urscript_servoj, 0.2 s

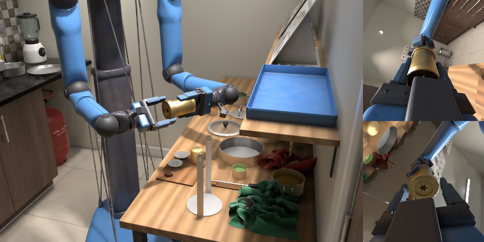R joints 0 -7 98 90 -91 133, 390 7 276, -1 100 0, -75 -1 66, 81. L joints 13 -6 98 90 -103 -168, 391 64 277, 0 -100 0, -17 0 -98, 60. Torso joints 765. Base. Camera 1388 -537 740, -78 47 -41, 53 85 -2
servoj([0.0028, -0.1199, 1.7185, 1.5735, -1.5823, 2.3236]) # right
rq_move(36) # right
servoj([0.2263, -0.1013, 1.7066, 1.5758, -1.8001, -2.9315]) # left
rq_move(93) # left
set_torso([0.765])
set_base([0.000, 0.000, 0.0000])

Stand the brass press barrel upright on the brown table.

servoj([0.0017, -0.1229, 1.7177, 1.5766, -1.5810, 2.3319]) # right
rq_move(15) # right
servoj([0.2266, -0.1029, 1.7072, 1.5812, -1.7997, -2.9360]) # left
rq_move(121) # left
set_base([0.000, 0.000, -0.0002])
